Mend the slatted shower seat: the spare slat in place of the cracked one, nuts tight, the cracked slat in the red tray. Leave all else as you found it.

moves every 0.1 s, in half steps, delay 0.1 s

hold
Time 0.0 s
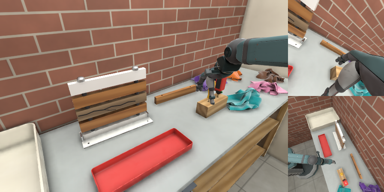C528 R563579398500600500487500599096t515488623i524605624m506606625e583516283

hold
Ri501500500
Ri502500500m501500500
Rm502500500
Rm502500500
hold
Ri501500500
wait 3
Re500494500
R500502500e499488502
Re501482503
Re500478504
Re500472504
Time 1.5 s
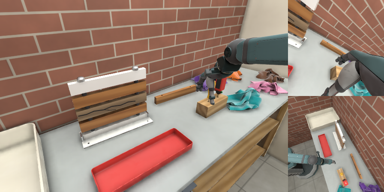C528 R563579398500600500487500599096t515488623i524605624m506606625e583514283

Re499468506
Re499464506
Re499462509
Re498462511
Re498462511
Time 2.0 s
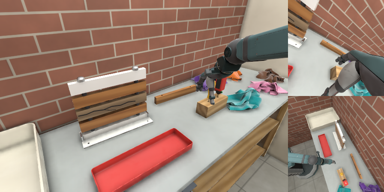C528 R563579398500600500487500599096t515488623i524605624m506606625e582506285

Re498462511
Re497462512
Re499462513
Re499466513
R500500500e497470512
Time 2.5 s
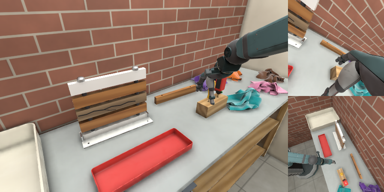C528 R563579398500600500487500599096t515488623i524605624m506606625e582496288

Re498474511
R500498500e499478509
Re499482506
hold
R500498500e501492503
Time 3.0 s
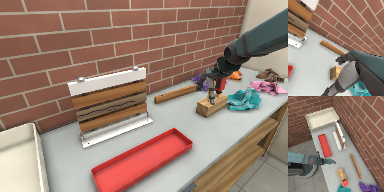C528 R563579398500600500487500599096t515488623i524605624m506606625e582490291

hold
hold
hold
hold
R470484492500494500500t500508501i500489501m500492500
R438470483500488500500t500511501i500485501m500488500
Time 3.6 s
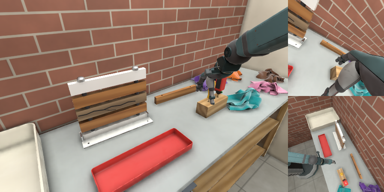C528 R563579398500600500487500599096t515488623i524605624m506606625e582489291

R413458475502484501500t500514501i500487500m500488500
R402456470502482501500t500512500i500489500m500488500
R397454470500480500500t500512500i500488500m500488500
R394452471500480500500t500512500i500488500m500488500
R393452470502480501500t500512500i500488500m500488500
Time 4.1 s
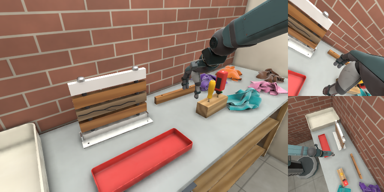C528 R543569392500600501473499596065t515506624i524584626m506588625e576486285

R394452468502480501500t500511500i500495500m500488500
R394452468502482501500t500509500i500495500m500495500
R393452470499482502500t500502500i500497500m500495500
R393452470499482502500t500503500i500497500
R394454468502482501500t501508498i499495499m500494498
